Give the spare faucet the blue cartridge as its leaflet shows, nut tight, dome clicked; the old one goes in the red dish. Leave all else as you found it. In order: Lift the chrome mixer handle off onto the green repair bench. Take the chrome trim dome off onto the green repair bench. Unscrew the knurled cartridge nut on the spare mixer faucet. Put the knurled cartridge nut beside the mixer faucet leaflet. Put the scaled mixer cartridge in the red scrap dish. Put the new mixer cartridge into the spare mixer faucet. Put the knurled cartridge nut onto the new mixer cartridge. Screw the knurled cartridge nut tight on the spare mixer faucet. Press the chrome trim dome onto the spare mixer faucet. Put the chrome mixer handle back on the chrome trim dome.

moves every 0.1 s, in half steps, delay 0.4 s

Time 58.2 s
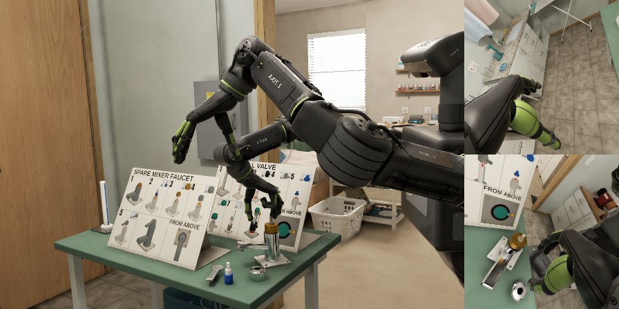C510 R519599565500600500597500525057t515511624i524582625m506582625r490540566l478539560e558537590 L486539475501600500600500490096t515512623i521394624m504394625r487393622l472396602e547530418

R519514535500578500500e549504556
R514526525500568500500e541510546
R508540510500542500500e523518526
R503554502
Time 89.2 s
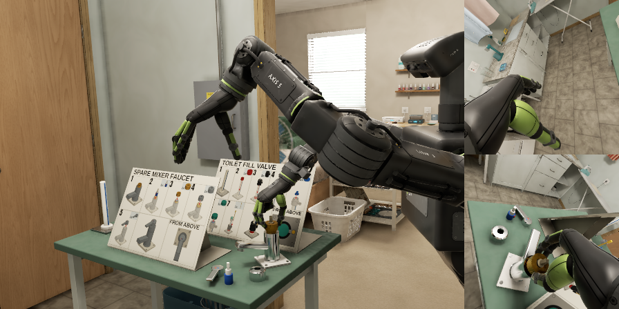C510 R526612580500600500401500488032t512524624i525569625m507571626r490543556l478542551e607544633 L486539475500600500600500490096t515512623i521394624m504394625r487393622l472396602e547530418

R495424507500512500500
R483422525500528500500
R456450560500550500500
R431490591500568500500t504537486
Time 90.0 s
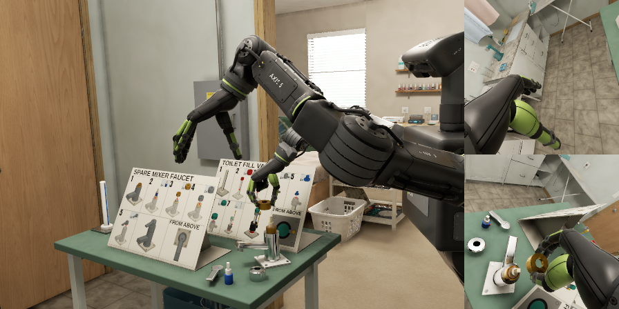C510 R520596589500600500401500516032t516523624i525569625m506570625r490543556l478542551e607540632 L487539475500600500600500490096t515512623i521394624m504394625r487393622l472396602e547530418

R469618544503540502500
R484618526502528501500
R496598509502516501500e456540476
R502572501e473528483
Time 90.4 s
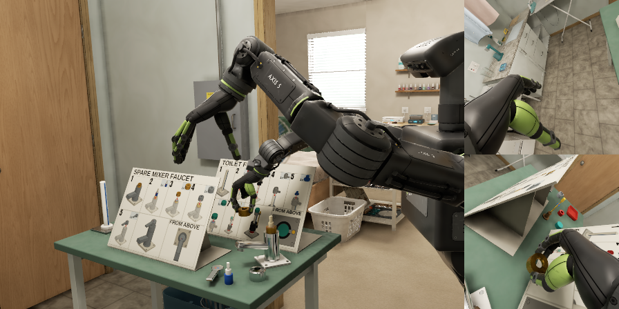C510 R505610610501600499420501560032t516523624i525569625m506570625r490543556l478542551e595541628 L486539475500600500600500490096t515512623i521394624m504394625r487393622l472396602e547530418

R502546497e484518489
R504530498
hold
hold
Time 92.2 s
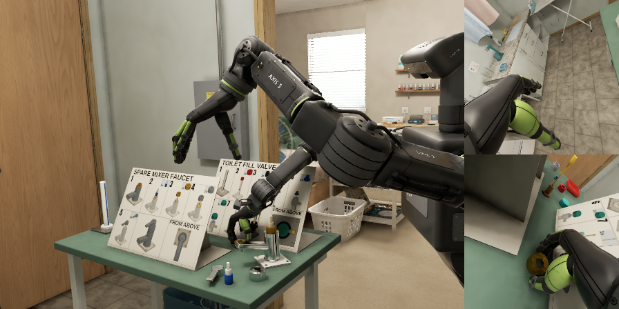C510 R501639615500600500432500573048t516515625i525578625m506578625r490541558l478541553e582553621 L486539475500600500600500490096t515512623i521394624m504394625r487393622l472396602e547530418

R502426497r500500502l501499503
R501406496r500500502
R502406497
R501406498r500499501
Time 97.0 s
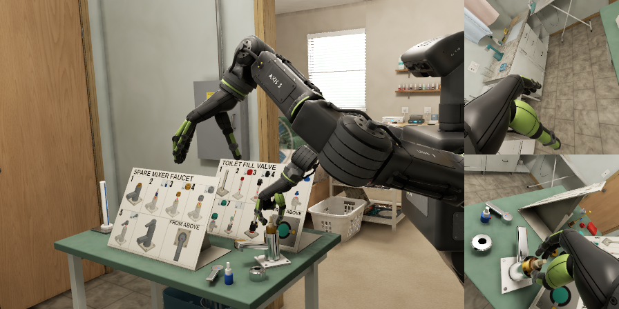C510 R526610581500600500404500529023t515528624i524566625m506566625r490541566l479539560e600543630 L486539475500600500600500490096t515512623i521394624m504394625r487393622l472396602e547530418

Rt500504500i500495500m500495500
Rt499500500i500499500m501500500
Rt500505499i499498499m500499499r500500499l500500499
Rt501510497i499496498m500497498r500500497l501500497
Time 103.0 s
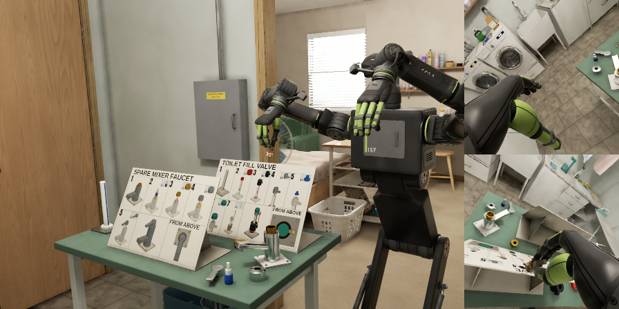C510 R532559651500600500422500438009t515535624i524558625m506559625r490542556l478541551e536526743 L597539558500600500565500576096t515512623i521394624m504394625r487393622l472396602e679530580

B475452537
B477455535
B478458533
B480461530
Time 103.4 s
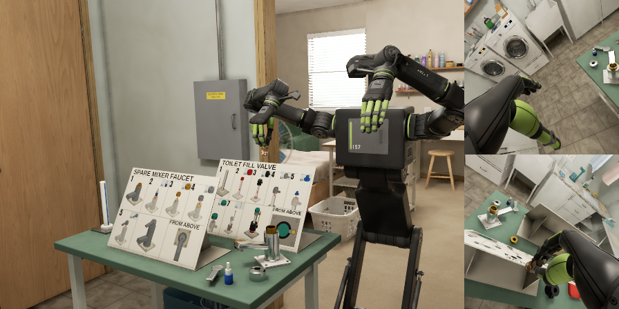C510 R529559659500600500429500429009t515535624i524558625m506559625r490542556l478541551e524526750 L603539574500600500555500583096t515512623i521394624m504394625r487393622l472396602e682530601

B481464527
B483468524
B485472522
B487476519
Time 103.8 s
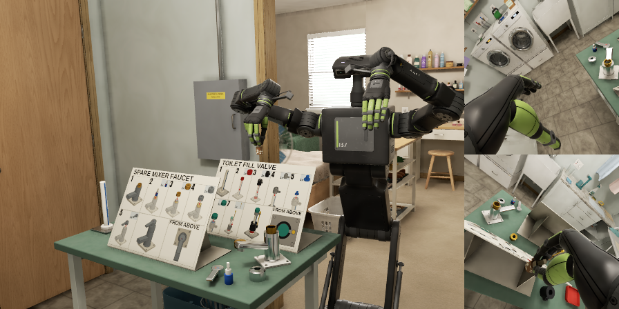C510 R524559667500600500438500421009t515535624i524558625m506559625r490542556l478541551e507525756 L608539591500600500545500589096t515512623i521394624m504394625r487393622l472396602e683530629

B489480516
B491484513
B493487510
B495491507
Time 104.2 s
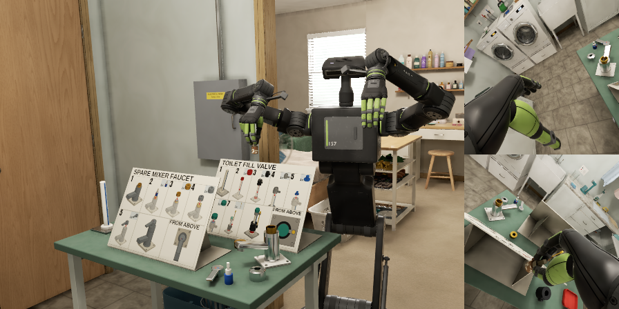C510 R520559671500600500443500418009t515535624i524558625m506559625r490542556l478541551e500525759 L609539601500600500539500592096t515512623i521394624m504394625r487393622l472396602e682530641

hold
hold
hold
hold
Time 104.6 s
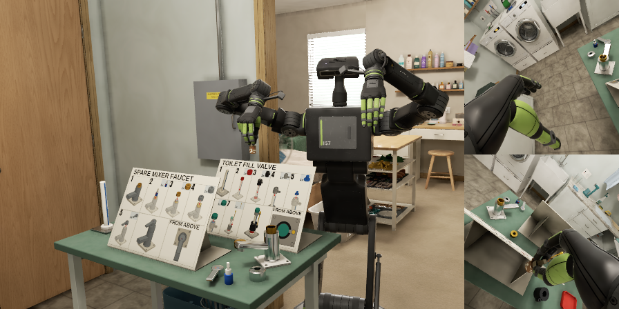C510 R518559673500600500447500415009t515535624i524558625m506559625r490542556l478541551e494525760 L610539607500600500535500594096t515512623i521394624m504394625r487393622l472396602e681530651

hold
hold
R477482516500510500500
R450470526500520500500
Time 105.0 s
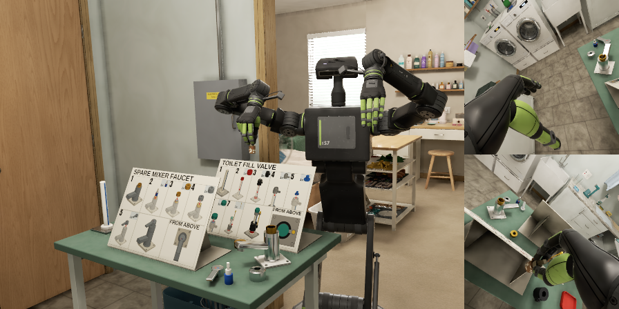C510 R518559673500600500447500415009t515535624i524558625m506559625r490542556l478541551e494525760 L610539607500600501535500594096t515512623i521394624m504394625r487393622l472396602e681530651

R418472540500524500500
R397484553500526500500
R386496559500526500500
R383504560500526500500
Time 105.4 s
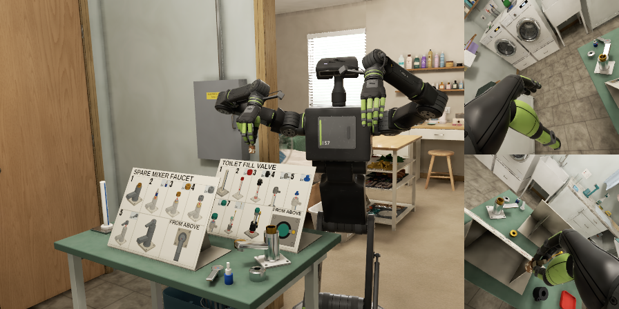C510 R517558674500600500445500417009t515535624i524558625m506559625r490542556l478541551e494526761 L610539607500600500535500594096t515512623i521394624m504394625r487393622l472396602e681530651

R384514558502524501500e496540548
R384520558500524503500
R391526555500522503500
R391536555502522501500
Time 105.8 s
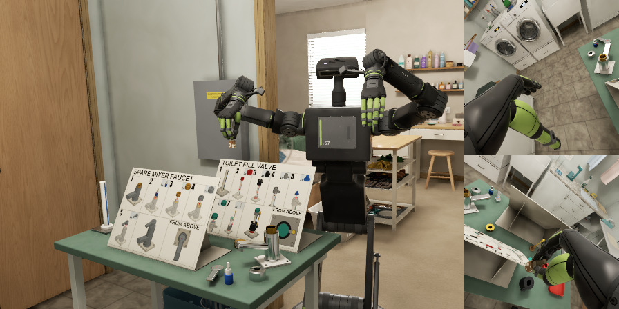C510 R493555686501600500429500430009t515535624i524558625m506559625r490542556l478541551e491536774 L610539608500600500535500594096t515512623i521394624m504394625r487393622l472396602e681530651

R392544554502522501500
R396550552499522502500
R398562551499522502500
R405570548500520503500 L504498501
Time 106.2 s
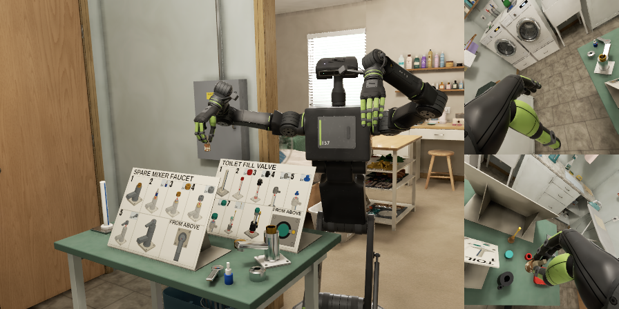C510 R467560698501600500418501443009t515535624i524558625m506559625r490542556l478541551e491545783 L610539608500600500535500594096t515512623i521394624m504394625r487393622l472396602e681530651

R416580544500518503500
R424590539499518502500
R433604533499518502500
R443610529499516502500
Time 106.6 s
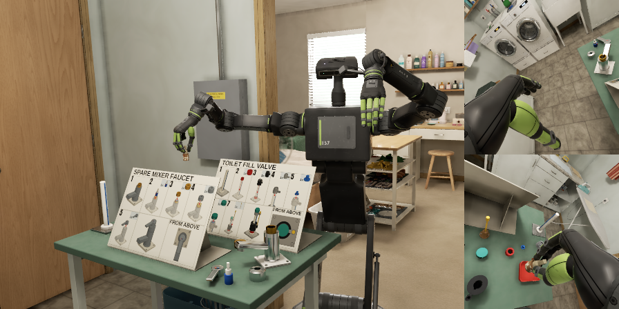C510 R444573709501600500409501457009t515535624i524558625m506559625r490542556l478541551e492551788 L610539608500600500535500594096t515512623i521394624m504394625r487393622l472396602e681530651

R460618523499514502500
R475616514499512502500
R488602506499508502500
R497580500499504502500
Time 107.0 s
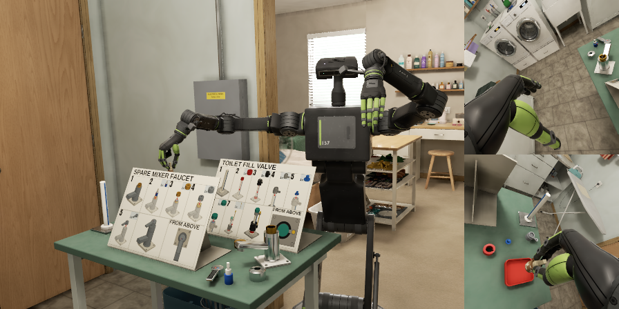C510 R429591716501600500405501468009t515535624i524558625m506559625r490542556l478541551e492554790 L610539607500600500535500594096t515512623i521394624m504394625r487393622l472396602e681530651

R503542500499502502500
R504512501
hold
hold
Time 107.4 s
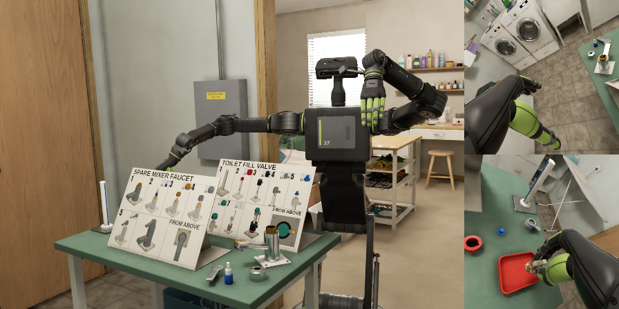C510 R422616720501600500403501477009t515535624i524558625m506559625r490542556l478541551e491554788 L610539607500600500535500594096t515512623i521394624m504394625r487393622l472396602e681530651

hold
hold
R504496498
Rt502512496i499496499m500494497r500501499
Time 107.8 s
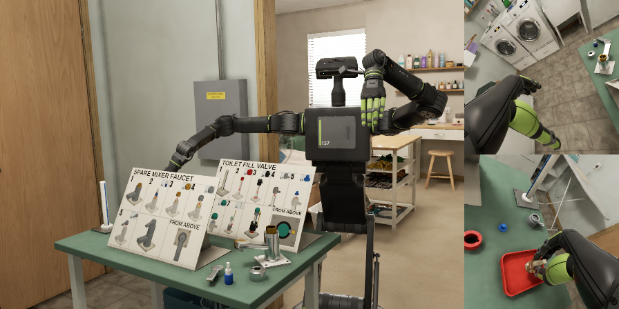C510 R422622720500600500403500478009t515535624i524558625m506559625r490542556l478541551e491554786 L610539607500600500535500594096t515512623i521394624m504394625r487393622l472396602e681530651

R503496500
hold
hold
hold
R503510502t501510496i499494498
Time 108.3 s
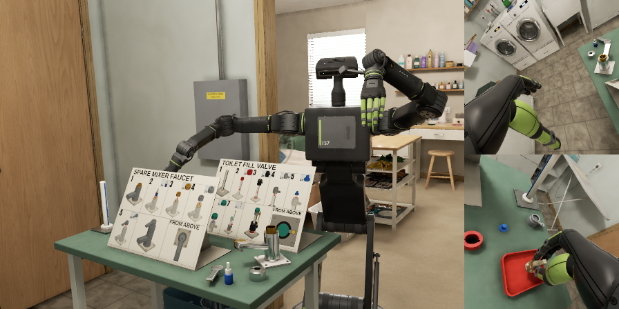C510 R422622720500600500403500478009t515535624i524558625m506559625r490542556l478541551e491554786 L610539607500600500535500594096t515512623i521394624m504394625r487393622l472396602e681530651

R503524502
R503534502
R503534500
R503526500
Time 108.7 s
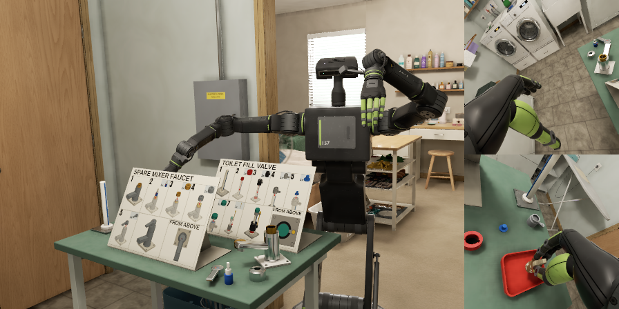C510 R422622720500600500403500477009t516535624i524559626m506559625r490543556l478541551e491554786 L610539607500600500535500594096t515512623i521394624m504394625r487393622l472396602e681530651

R502516501
R503506502
hold
R503500502
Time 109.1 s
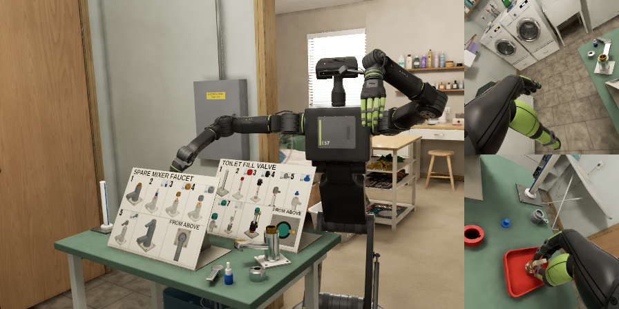C510 R422629720500600500403500478009t516535624i524558626m506558625r490543556l478541551e490554784 L610539607500600500535500594096t515512623i521394624m504394625r487393622l472396602e681530651

hold
Rt500509498i499497499m500496499
Rt500503500i500499500m500499500
Rt500499500i500501500m500501500
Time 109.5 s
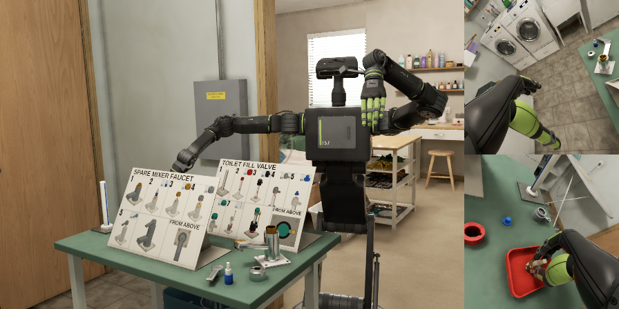C510 R422631719500600500403500478009t516534624i524558625m506558625r490543556l478541551e490555783 L611539607500600500535500594096t515512623i521394624m504394625r487393622l472396602e681530651

Rt500497500i500503500m500503500
Rt500495500i500505500m500505500
Rt500491500i500511500m500509500r500500503l500500503
Rt500494500i500508500r500499503l500499503
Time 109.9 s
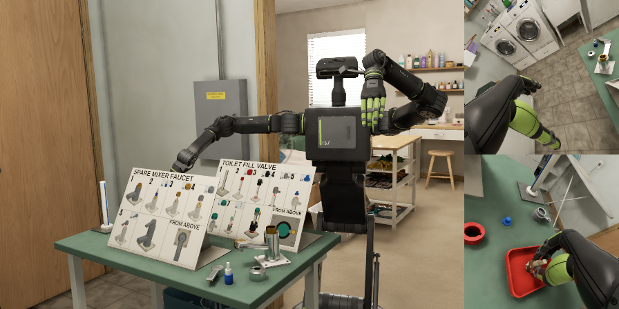C510 R422631719500600500403500478010t516533624i524558626m506558625r490543556l478541551e490555783 L610539607500600500535500594096t515512623i521394624m504394625r487393622l472396602e681530651

Rt499497500r500498507l501498506
Rr500499503l500499504
Rr500500502l500500503
Rr500500502l500500502
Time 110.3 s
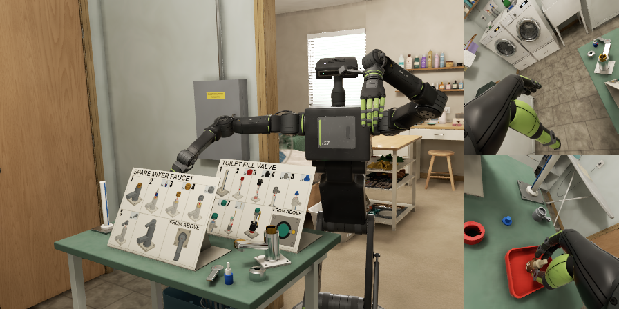C510 R422632719500600500403500478025t516526624i524566626m506566625r490542557l478541552e490555783 L610539607500600500535500594096t515512623i521394624m504394625r487393622l472396602e681530651

hold
R502488501r500500502
R503450502r500500502l501500501
R504410501
R503390502
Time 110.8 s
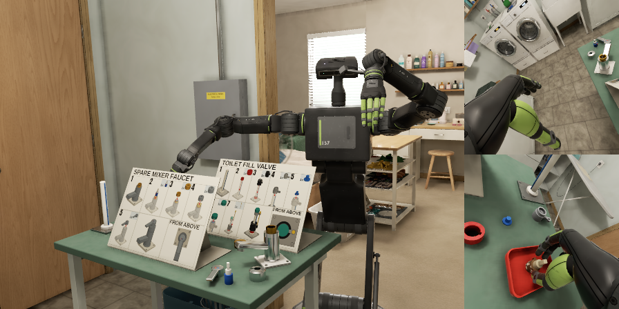C510 R422632719500600500403500478029t515525624i524568626m506569625r490541563l478540558e490555783 L610539607500600500535500594096t515512623i521394624m504394625r487393622l472396602e681530651

R503386502r500499501
R503384500
R501382498
R502384501
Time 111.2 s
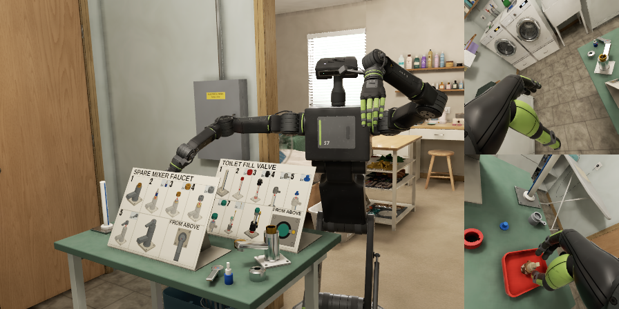C510 R422622719500600500403500478029t515525624i524569626m506569625r490541565l479539559e491554786 L610539607500600501535499594096t515512623i521394624m504394625r487393622l472396602e681530651

R502386501
R502384501
R504384501
R504388501
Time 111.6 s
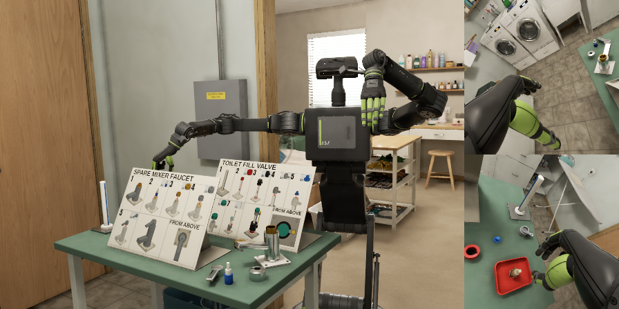C510 R422594719500600499403500477029t515525624i524569626m506569625r490540566l479540559e491553788 L610539607500600500535500594096t515512623i521394624m504394625r487393622l472396602e681530651

R502398501
R502438501
hold
R503496502
